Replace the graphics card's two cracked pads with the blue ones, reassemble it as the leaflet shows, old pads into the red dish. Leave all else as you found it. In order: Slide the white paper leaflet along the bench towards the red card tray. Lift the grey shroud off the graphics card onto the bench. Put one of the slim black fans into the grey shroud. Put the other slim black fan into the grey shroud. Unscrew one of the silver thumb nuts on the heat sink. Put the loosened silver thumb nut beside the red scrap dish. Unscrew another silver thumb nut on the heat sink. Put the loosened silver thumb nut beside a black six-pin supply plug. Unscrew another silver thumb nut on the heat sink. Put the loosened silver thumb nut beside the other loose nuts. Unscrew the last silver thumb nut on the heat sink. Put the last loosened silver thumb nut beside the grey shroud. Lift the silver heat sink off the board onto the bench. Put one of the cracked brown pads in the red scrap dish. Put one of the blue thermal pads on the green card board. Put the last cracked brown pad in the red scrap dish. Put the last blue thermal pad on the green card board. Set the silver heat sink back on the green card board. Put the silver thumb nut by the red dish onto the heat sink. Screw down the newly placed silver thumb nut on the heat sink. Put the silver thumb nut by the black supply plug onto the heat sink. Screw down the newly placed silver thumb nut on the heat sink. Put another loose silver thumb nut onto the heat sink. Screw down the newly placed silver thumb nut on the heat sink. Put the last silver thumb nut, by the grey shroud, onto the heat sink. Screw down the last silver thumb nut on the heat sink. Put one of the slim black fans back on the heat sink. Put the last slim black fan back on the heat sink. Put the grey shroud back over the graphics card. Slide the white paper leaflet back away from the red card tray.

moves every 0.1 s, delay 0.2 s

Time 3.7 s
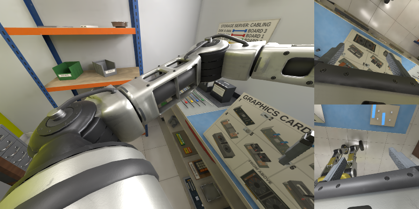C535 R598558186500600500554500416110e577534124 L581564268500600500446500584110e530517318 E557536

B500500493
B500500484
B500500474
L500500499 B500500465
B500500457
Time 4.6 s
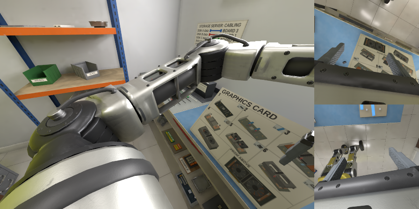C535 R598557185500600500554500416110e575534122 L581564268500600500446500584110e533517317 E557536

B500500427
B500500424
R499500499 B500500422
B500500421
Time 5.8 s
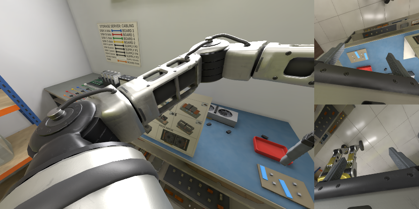C535 R598558185500600500554500416110e574533121 L581564267500600500446500584110e533517317 E557536

L499499501 B500500461
B500500470
B500500479
R501500501 B500500488
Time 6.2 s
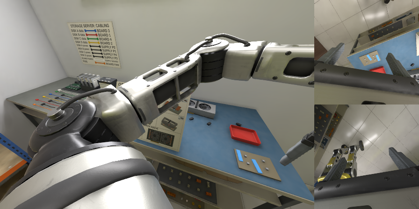C535 R598558185500600500554500416110e576534123 L581563268500600500446500584110e531516318 E557536

L500501501 B502500493
B508500487
B517500473
R501500500 B526499457
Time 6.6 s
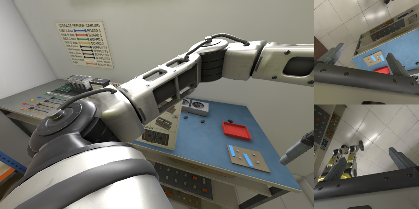C535 R598558186500600500554500416110e577534124 L581564268500600500446500584110e532517319 E557536

L502500499 B534498445
R501500499 B539498437
B541498433
B541497433
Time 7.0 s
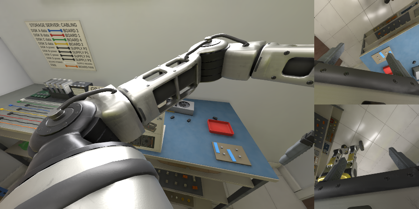C535 R598557186500600500554500416110e577534123 L581563268500600500446500584110e535516318 E557536

B538497438
R500501499 B532498447
B524499459
R498499500 B516500474
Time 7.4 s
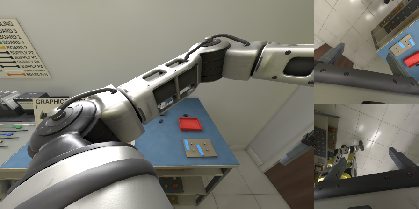C535 R598557185500600500554500416110e576534123 L581564268500600500446500584110e533516318 E557536

R499499501 L499500500 B506500490
L499500501
hold
hold
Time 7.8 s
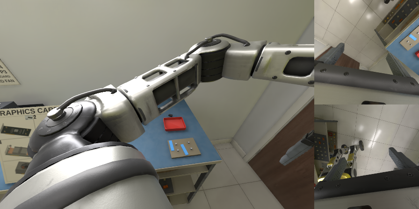C535 R598558186500600500554500416110e577534124 L581564268500600500446500584110e530516318 E557536

hold
hold
hold
L490498505499495500500
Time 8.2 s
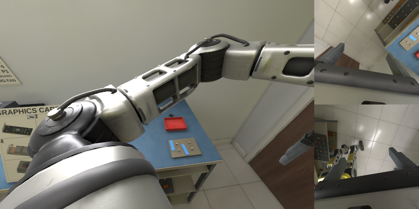C535 R598557186500600500554500416110e577534124 L581564268500600500446500584110e530517318 E557536

L479497510498489500500
L466494517496482500500
L455492522495476500490
L449491526495472501500
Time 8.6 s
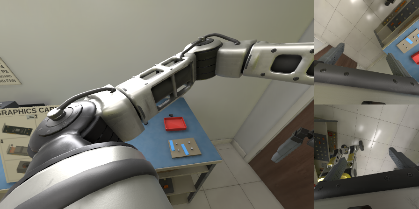C535 R598557186500600500554500416110e577534124 L575563271500600498437502577110e523516327 E557536

L446491527494471502500
L447491529493470503500e439500533
L449492532493468504489
L453492538493467505500
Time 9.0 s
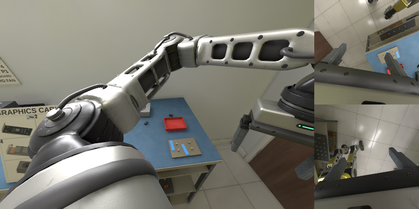C535 R598557186500600500554500416110e577534124 L555559281502600491413507549100e507516339 E557536

L457493543493467506500
L462494547493469506500
L465495549493471506492
L463497549494473506500
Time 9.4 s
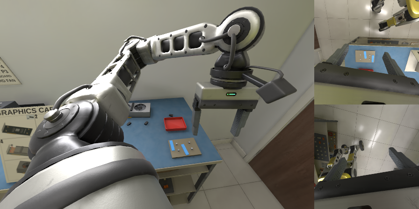C535 R598557186500600500554500416110e577534124 L532555300504598480400503495089e469522350 E557536

L459498547495475506500
L455498542495478506500
L451499538495479507494
L448500533495479507500
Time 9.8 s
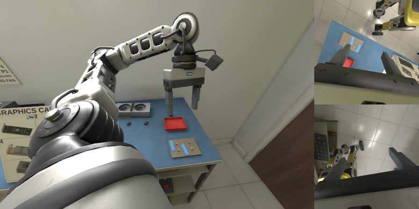C535 R598557186500600500554500416110e577534124 L518554318505596473409494460081e449528347 E557536

L448501527495481506500
L459501518496486505500
Re500501500 L473501509498491504500e480499485
L480500505498493503500e484494486
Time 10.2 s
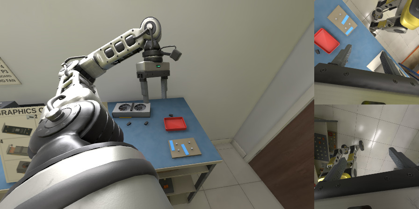C535 R598557186500600500554500416110e578534124 L495554333506594467426482435075e429534337 E557536

Re499498499 L480500505498493503500e485493486
L480500505499494503500e486492485
Re501502501 L478501505498493503492e486491483
L464502504496487505500e476489472
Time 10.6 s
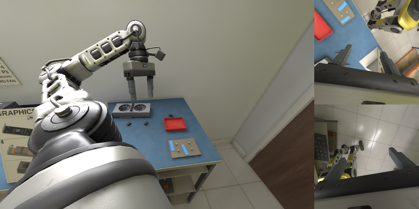C535 R598558186500600500554500416110e577535124 L485555336506593465436476427075e421534331 E557536

L447503502495480508500e469481458
L439504499493475510500e471468449
L439504498492472512489e480455447
L443505502492472513500e494451459
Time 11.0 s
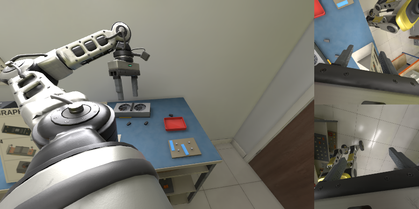C535 R598557186500600500554500416110e578535124 L465556337506591460459465415067e407523312 E557536

L448505507493474513500e505456475
L459504509495480511500e507472489
L473503507497487507500e505488498
L487502504498494504500
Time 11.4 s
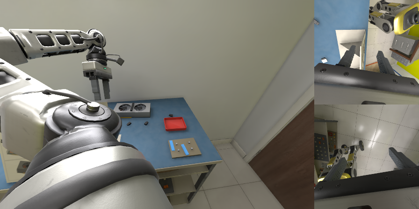C535 R598557186500600500554500416110e578535124 L443557339508588453499452412056e406508300 E557536

hold
hold
L509507498500502500500
L515513496501503500500
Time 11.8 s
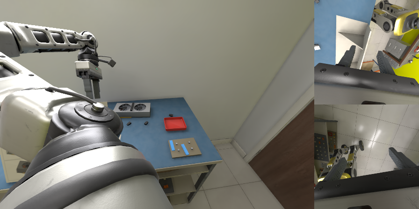C535 R598557186500600500554500416110e578535124 L435558340508586450513450415056e408504300 E557536

L513517493
L507519490500501500500
L503519490
L501516492
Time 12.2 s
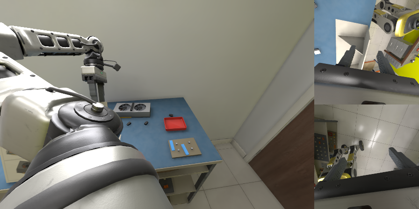C535 R598557186500600500554500416110e578535124 L440564338506587451511450414056e407505300 E557536

L501509495
hold
hold
L500500500500500499460
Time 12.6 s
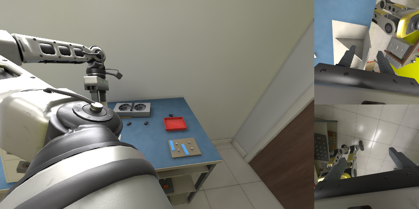C535 R598557186500600500554500416110e578535124 L441569335506587451511450414056e406506299 E557536

L500500500500500499460
L500500500500500500477
hold
hold
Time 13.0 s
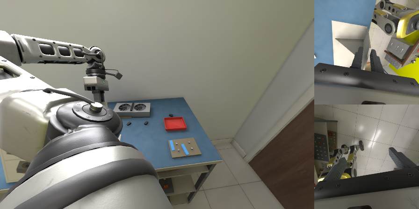C535 R598557186500600500554500416110e578535124 L441570335507587451510450414016e406506299 E557536

L500500500500500500488
hold
hold
hold
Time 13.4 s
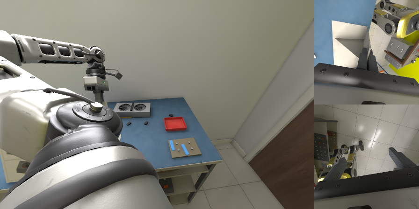C535 R598557186500600500554500416110e578535124 L441569335506587451510450414002e406506299 E557536

L491500501500499500500
L481500501500498500500
L475500501500497500500
L472500502501496500500
L472499503501496500500
